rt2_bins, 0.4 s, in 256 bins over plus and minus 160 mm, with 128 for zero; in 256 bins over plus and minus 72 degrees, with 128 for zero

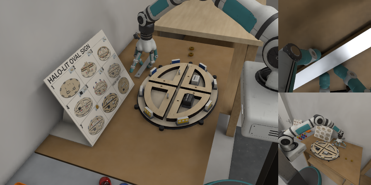R 603 -390 14, 1 0 -100, -99 10 -1, 31, tips 0 -23 146, 112 -36 129, 14 19 146, -14 19 146, -112 -36 129. Base. Camera 292 849 786, 22 -77 -60, -96 -27 -1

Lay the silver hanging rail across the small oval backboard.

0 128 128 128 128 128 128 233 128 131 126 128 128 128 126 126 127 129 127 127 128 128 128 128 128 128
